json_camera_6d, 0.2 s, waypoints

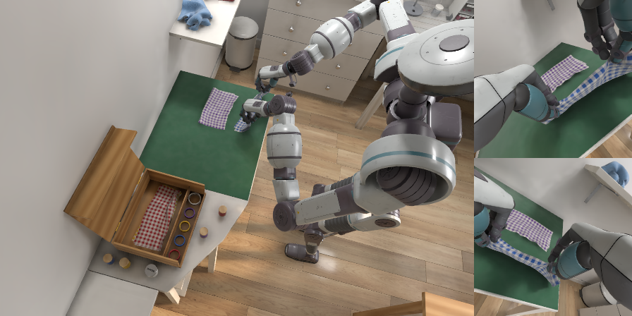R 131 -334 1591, -16 46 87, -92 -39 5, 0, tips 23 53 153, 30 74 153, 6 62 155. L 62 -185 1546, -15 44 88, 88 46 -8, 0, tips 21 -47 155, 30 -65 156, 6 -61 155. Base. Camera 1328, 9 -48 -87
{"right": {"position": [0.131, -0.334, 1.591], "rotation": [-0.363, 0.794, -0.488, -0.919, -0.392, 0.045], "gripper": 0.000, "thumb": [0.023, 0.053, 0.153], "index": [0.030, 0.074, 0.153], "middle": [0.006, 0.062, 0.155]}, "left": {"position": [0.062, -0.185, 1.546], "rotation": [0.442, -0.770, 0.461, 0.884, 0.460, -0.079], "gripper": 0.000, "thumb": [0.021, -0.047, 0.155], "index": [0.030, -0.065, 0.156], "middle": [0.006, -0.061, 0.155]}, "base": [0.000, 0.000, 0.000]}

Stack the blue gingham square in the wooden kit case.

{"right": {"position": [0.124, -0.342, 1.571], "rotation": [-0.347, 0.797, -0.494, -0.923, -0.385, 0.027], "gripper": 0.001, "thumb": [0.022, 0.062, 0.150], "index": [0.030, 0.071, 0.153], "middle": [0.006, 0.058, 0.153]}, "left": {"position": [0.061, -0.194, 1.522], "rotation": [0.461, -0.758, 0.462, 0.876, 0.471, -0.100], "gripper": 0.000, "thumb": [0.023, -0.061, 0.151], "index": [0.029, -0.057, 0.153], "middle": [0.006, -0.058, 0.153]}, "base": [0.000, 0.000, 0.000]}
